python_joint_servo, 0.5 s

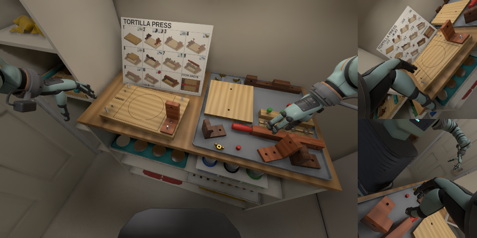R joints 43 89 -31 110 156 -94 -44, 385 -305 138, 0 0 -100, -21 98 1, 36, tips 13 15 105, 18 63 105, 3 63 105. L joints 53 105 -40 129 106 -57 39, 431 298 182, 0 0 -100, -91 42 0, 81, tips 13 10 103, 18 -89 104, 3 -90 105. Torso joints 231. Base. Camera 145 -1 497, 61 1 -80, 1 -100 0
right.servo_j([0.750, 1.555, -0.542, 1.918, 2.723, -1.643, -0.776])
right.gripper.move(0.036)
right.move_thumb(0.013, 0.015, 0.105)
right.move_index(0.018, 0.063, 0.105)
right.move_middle(0.003, 0.063, 0.105)
left.servo_j([0.930, 1.834, -0.698, 2.248, 1.851, -0.994, 0.679])
left.gripper.move(0.081)
left.move_thumb(0.013, 0.010, 0.103)
left.move_index(0.018, -0.089, 0.104)
left.move_middle(0.003, -0.090, 0.105)
torso.move(0.231)
base.move(0.000, 0.000, 0.000)

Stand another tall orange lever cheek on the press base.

right.servo_j([0.768, 1.543, -0.550, 1.923, 2.713, -1.646, -0.753])
right.move_middle(0.004, 0.064, 0.105)
left.servo_j([0.919, 1.842, -0.703, 2.235, 1.860, -0.974, 0.649])
base.move(-0.020, -0.071, 0.002)
